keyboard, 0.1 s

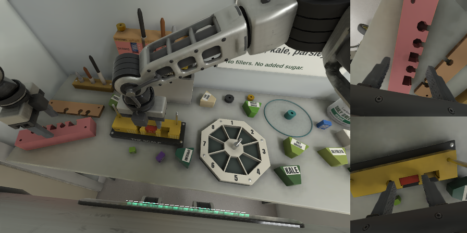R -78 398 233, 2 100 10, 99 0 -14, 48. L -385 402 234, 0 100 0, -24 0 97, 67. Base. Head 5 57. Camera 479, 0 84 54, 100 0 0

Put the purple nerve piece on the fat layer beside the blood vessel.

R> d3 r2 s6 q4
